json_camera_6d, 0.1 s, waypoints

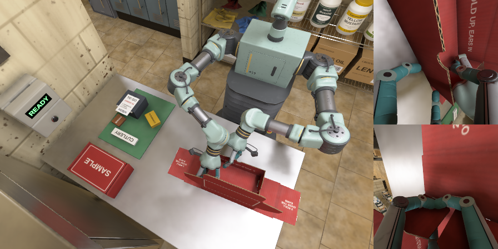R 83 249 965, -18 87 46, 77 -17 61, 1, tips 0 -8 130, 5 1 131, -12 0 133. L 173 164 972, -41 80 44, -10 44 -89, 73, tips 0 41 143, 36 -20 143, -44 -26 147. Base. Camera 985, -7 -48 -88
{"right": {"position": [0.083, 0.249, 0.965], "rotation": [-0.612, -0.464, 0.641, 0.771, -0.167, 0.615], "gripper": 0.001, "thumb": [0.000, -0.008, 0.130], "index": [0.005, 0.001, 0.131], "middle": [-0.012, 0.000, 0.133]}, "left": {"position": [0.173, 0.164, 0.972], "rotation": [0.908, 0.406, 0.103, -0.098, 0.445, -0.890], "gripper": 0.073, "thumb": [0.000, 0.041, 0.143], "index": [0.036, -0.020, 0.143], "middle": [-0.044, -0.026, 0.147]}, "base": [0.000, 0.000, 0.000]}

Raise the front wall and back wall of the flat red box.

{"right": {"position": [0.083, 0.252, 0.970], "rotation": [-0.612, -0.458, 0.645, 0.768, -0.151, 0.622], "gripper": 0.012, "thumb": [0.000, 0.007, 0.118], "index": [-0.015, -0.008, 0.109], "middle": [0.016, -0.009, 0.107]}, "left": {"position": [0.251, 0.169, 0.915], "rotation": [0.876, 0.479, 0.056, -0.199, 0.466, -0.862], "gripper": 0.067, "thumb": [0.000, 0.042, 0.144], "index": [0.035, -0.020, 0.143], "middle": [-0.036, -0.018, 0.143]}, "base": [0.000, 0.000, 0.000]}
